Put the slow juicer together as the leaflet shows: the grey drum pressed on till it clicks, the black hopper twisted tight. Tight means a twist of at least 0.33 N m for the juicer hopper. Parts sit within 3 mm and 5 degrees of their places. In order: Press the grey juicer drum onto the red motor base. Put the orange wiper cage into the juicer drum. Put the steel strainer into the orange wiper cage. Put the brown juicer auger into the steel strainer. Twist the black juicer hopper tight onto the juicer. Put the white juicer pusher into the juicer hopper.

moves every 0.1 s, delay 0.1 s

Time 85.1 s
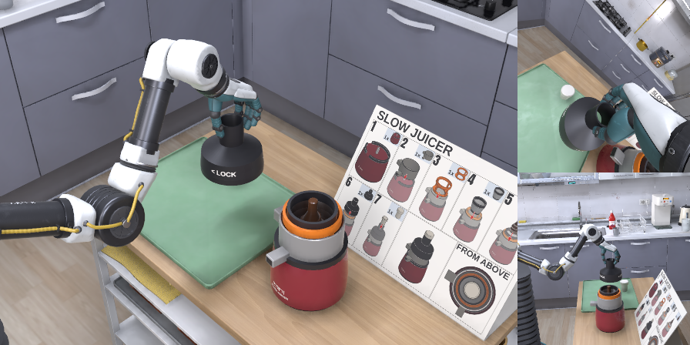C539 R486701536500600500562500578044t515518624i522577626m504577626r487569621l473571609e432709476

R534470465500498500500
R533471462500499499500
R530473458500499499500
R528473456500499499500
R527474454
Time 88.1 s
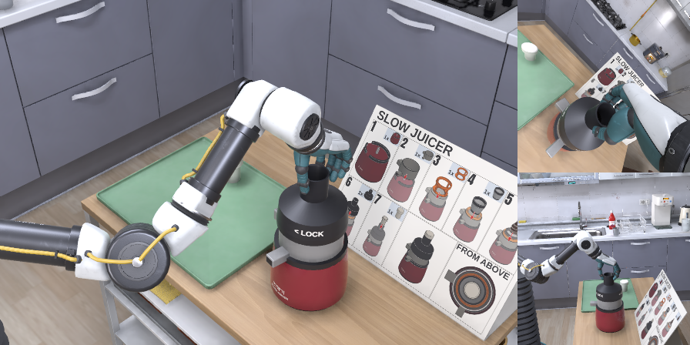C539 R523698488501600500556500583044t515518624i522577626m504576626r487569621l473571609e451692434

hold
R498499500500513500500
R498499500500526500500
R498499500500538500500
R499499500500545500500
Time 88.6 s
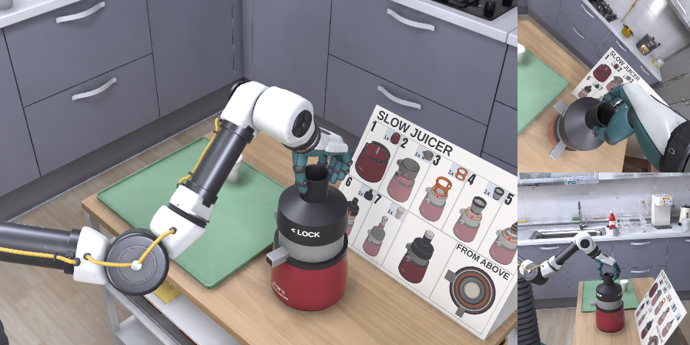C539 R523698488501600500569500572044t515518624i522577626m504577626r487569621l473571609e451693433

R499499501500548500500
R499499501500549500500
R499499500499549500500
R499498500499546500500
R499498500499539500500
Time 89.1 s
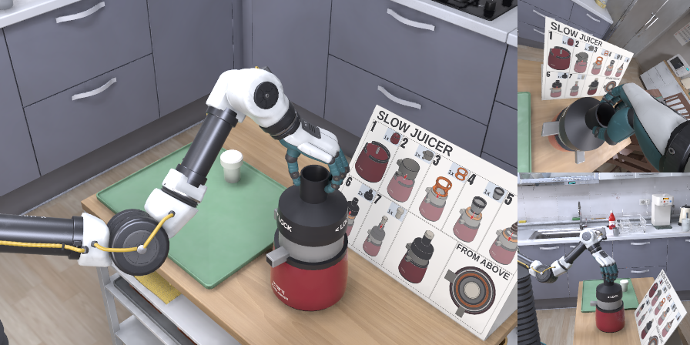C539 R523698488500600500600500497044t515518624i522577625m504576626r487569621l473571609e446700454

R498498499499532500500
R498497499499525500500
R498497498499520500500t508537488m500485496
R498497498500516500500
R497497498500512500500t510537489i497478495m500484496
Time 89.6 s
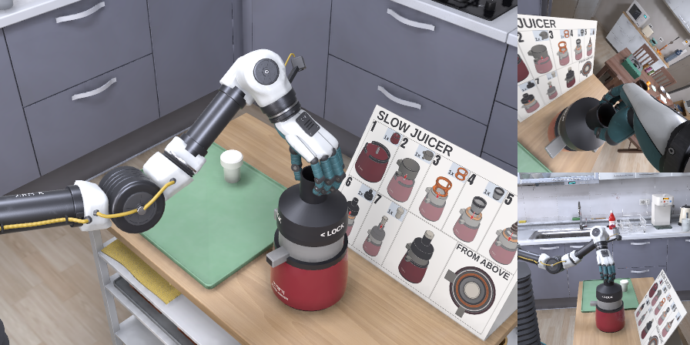C539 R524699489500600499586500449044t511518624i523576625m504578626r487569622l473571609e442693471

R497497498500509500500
R497497498500506500500t511537488
R497497498500505500500
R497497498500504500500
R498497498500504500500
